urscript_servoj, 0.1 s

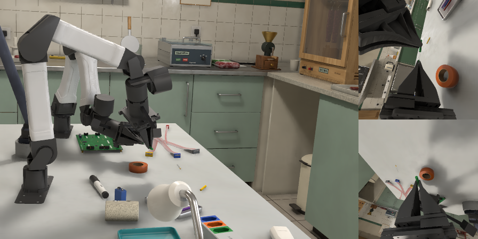R joints 14 -6 117 54 67 -99, 358 -196 899, 14 44 -89, -87 -37 -32, 5. L joints 63 29 134 -62 118 108, 336 -142 890, 82 -55 -16, -25 -10 -96, 2. Camera 262 -1534 1277, 13 97 -22, 99 -12 6
servoj([0.2495, -0.1046, 2.0406, 0.9412, 1.1663, -1.7278]) # right
rq_move(237) # right
servoj([1.0978, 0.5019, 2.3355, -1.0865, 2.0678, 1.8838]) # left
rq_move(249) # left

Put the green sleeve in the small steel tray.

servoj([0.2527, -0.1047, 2.0405, 0.9378, 1.1782, -1.7245]) # right
rq_move(242) # right
servoj([1.0994, 0.5207, 2.2991, -1.0682, 2.0716, 1.8838]) # left
rq_move(255) # left
